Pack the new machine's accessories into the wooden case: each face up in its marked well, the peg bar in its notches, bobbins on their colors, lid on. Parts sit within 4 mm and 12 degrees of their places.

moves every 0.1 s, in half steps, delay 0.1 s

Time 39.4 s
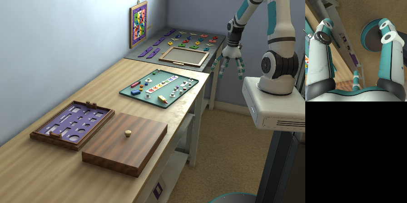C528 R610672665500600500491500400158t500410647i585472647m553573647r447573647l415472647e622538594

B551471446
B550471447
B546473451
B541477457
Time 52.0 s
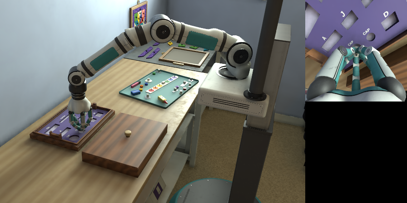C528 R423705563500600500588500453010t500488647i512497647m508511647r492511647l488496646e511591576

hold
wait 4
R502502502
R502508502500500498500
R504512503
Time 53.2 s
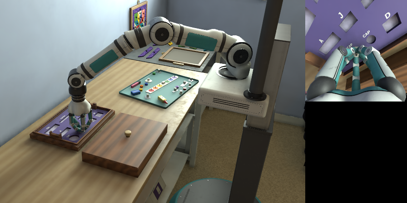C528 R423708564501600500588499453010t500488647i512497647m508511647r492511647l488496646e510593576

hold
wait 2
Rt500506497i492503496m494494496r507493495l506503497
Rt500499500i499500500m500499500r500499500l501500500
Ri501500500m501500500r500501500l499500500
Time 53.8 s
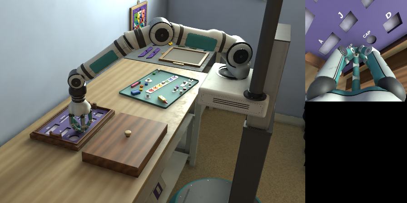C528 R423708564501600500588499453010t500488647i512497647m508511647r492511647l487496646e510594576

Rm500500499
Rt500500499i500500499m500501499r500501499l499500499
Rt500499499i501500499m500501499r499501499
Rt500495499i505498499m503504499r497504499l496498499
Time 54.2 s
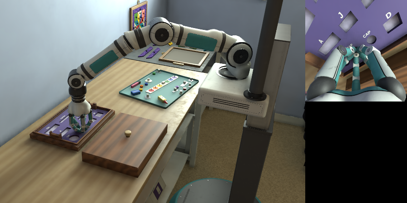C528 R423708564501600500588499453014t500487647i513496648m509512647r491513647l486496646e510594576

Rt500493500i506498499m503505500r497505500l494498500
Rt500495500m502503500r498503500l495498501
Ri502499500r500501500l498499501
Rm500499500r501499500
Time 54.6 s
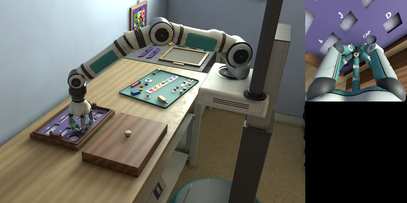C528 R423708564501600500588499453024t500480647i518495646m512516646r488517647l481494646e510594576

Rl501500500
Rr500499500
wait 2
R504486501
R503476505
R510464515500502500500
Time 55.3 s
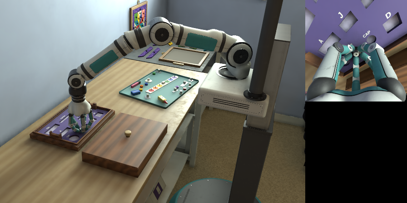C528 R423707564501600500588499453023t500480646i519494646m512516646r488516647l481494646e510593576

R520460533500506500500i501500500m500501500r500501500l499500500
R530460559500512500500
R544466581500518500500
R551474598500522500500
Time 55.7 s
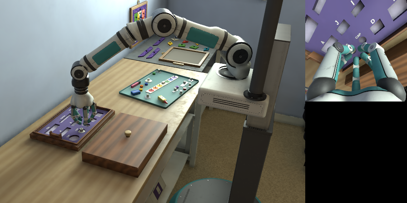C528 R427700571501600500586500449024t500480646i519494646m512516646r488516647l481494646e513583580

R556480609500524500500
R559486613500524500500
R559488613500524500500
R559492613500524498500
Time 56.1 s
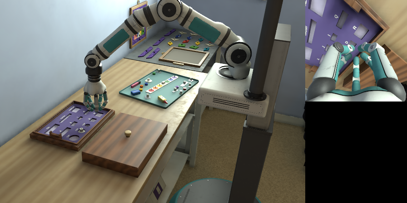C528 R438696594500600500576500435024t500480646i520494646m512516646r488516647l481494646e519571591

R559494613500526498500
R559496613502526500500
R559498613502524500500
R561500613500524498500
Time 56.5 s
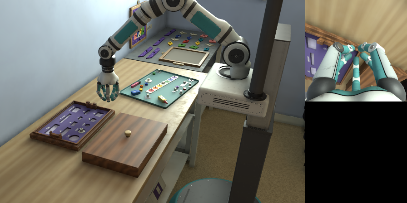C528 R451695619500600500561500421024t500480646i520494646m512516646r488517647l480494646e525564603

R559500613500524500500
R559502613502524500500
R559504613502524500500
R557504613500524500500
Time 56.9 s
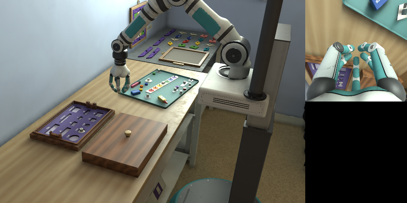C528 R464695644500600500546500411024t500480646i520494646m512516646r488517647l480494646e531561616

R557506613500526500500
R559508615502526498500
R559508613502524498500
R560508611502524500500
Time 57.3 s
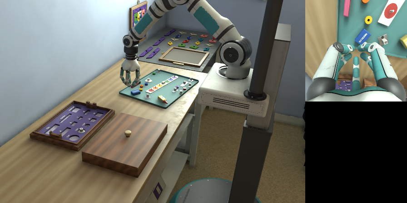C528 R476697669500600499528499404024t500480646i520494646m512516646r488517647l480494646e537563628

R560510611502524500500
R558512611500524500500
R554514606500524500500
R550514596502522500500
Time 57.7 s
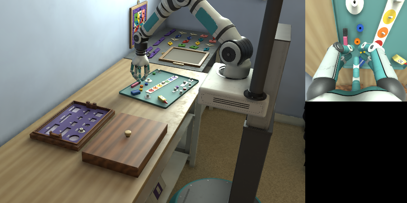C528 R489699694500600499510499400024t500480646i520494646m512516646r488517647l480494646e543568641

R542514578502518500500
R532514559502512500500
R523512541502508500500
R515510524502506500500
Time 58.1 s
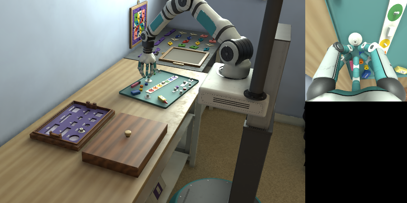C528 R498703712500600499496499400024t500480646i520494646m512516646r488517647l480494646e547576650

R509508511
hold
hold
hold
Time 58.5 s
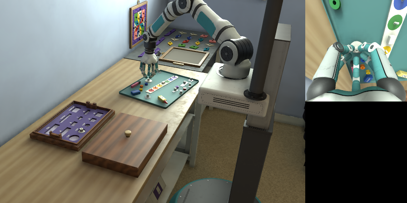C528 R500705716500600500493500400024t500480646i520494646m512516646r488517647l480494646e547578652

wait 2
R501498496
hold
R501498496
hold
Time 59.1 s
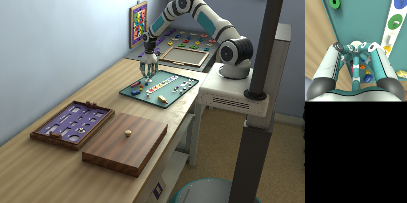C528 R500705715500600500493500400024t500480646i520494646m512516646r488517647l480494646e547578652

hold
R500508498
R502518498
R502520498500502498500
R502516498
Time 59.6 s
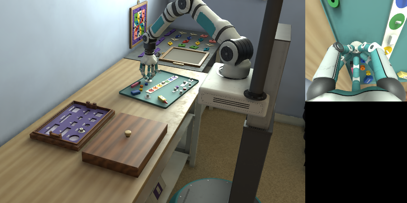C528 R500707715500600500493500400024t500480646i520494646m512516646r488517647l480494646e547579653

R500510498500500500500
R500506498
hold
hold
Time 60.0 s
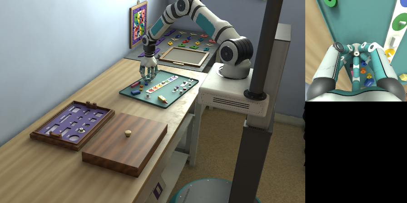C528 R500710715500600500493500400024t500480646i520494646m512516646r488517647l480494646e546581653

Rt500501500i499500500m499499500r501498500l501500500
Rt500505500i496501500m497496500r503496500l504501500
Rr503496500
Rt500505500i496501500m497496500r503495500l505502500
Rt500505500i495501500m497496500r503495500l505502500
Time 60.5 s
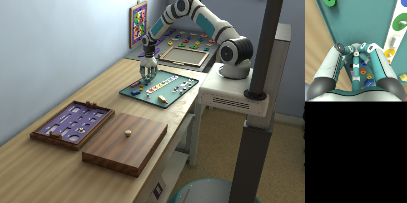C528 R500710715500600500493500400017t500484646i517495646m510514647r490514647l483494647e546581653

Rt500505500m497496500r503495500l505502500
Rt500499500i499500500m500499500r504495500l505502500
Rt500499499i500500499r501499499l505502500
Rt500505497i494502497m496494496r504495496l504501497
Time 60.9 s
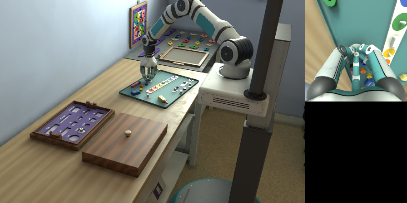C528 R500710715500600500493500400012t500486648i515495647m508512648r492510648l488496647e546581653

Rt500511496i488504494m492490494r506491494l508503494
Rt500511495i486505493m491489493r507490493l510503493
Rm492489493r507489493
Rm492488492r508489492l511503493
